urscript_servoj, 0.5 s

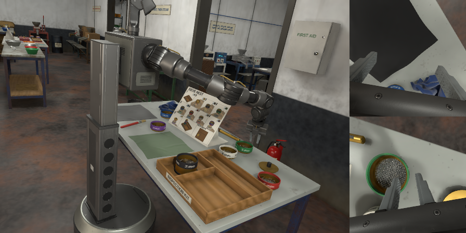R joints 59 60 -64 60 -64 -2 59, 576 -570 93, 31 15 -94, 42 -91 0, 29. L joints 111 66 -122 144 -75 -5 105, 320 380 203, 0 -1 -100, 87 50 -1, 110. Torso joints 815. Base. Camera -649 -1288 654, 60 72 -34, 79 -60 12
servoj([1.0333, 1.0487, -1.1217, 1.0506, -1.1144, -0.0295, 1.0260]) # right
rq_move(188) # right
servoj([1.9361, 1.1434, -2.1287, 2.5117, -1.3145, -0.0860, 1.8365]) # left
rq_move(0) # left
set_torso([0.815])
set_base([0.000, 0.000, 0.0000])

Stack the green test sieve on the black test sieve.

servoj([1.0203, 1.0264, -1.1283, 1.0171, -1.0891, -0.0271, 1.0085]) # right
servoj([1.9359, 1.1425, -2.1285, 2.5108, -1.3142, -0.0853, 1.8366]) # left
set_base([0.000, 0.000, 0.0002])
